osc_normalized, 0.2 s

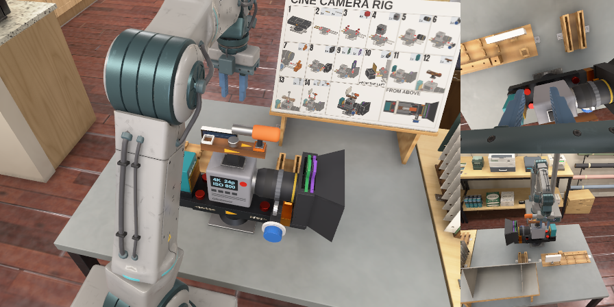R 544 -38 328, -1 0 -100, -16 -99 0, 36. Base. Camera -112 -196 795, 68 18 -71, 23 -97 -2

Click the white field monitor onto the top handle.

[0.128, 0.089, -0.120, 0.001, -0.006, 0.441, 0.36, 0.000, 0.000, 0.000]
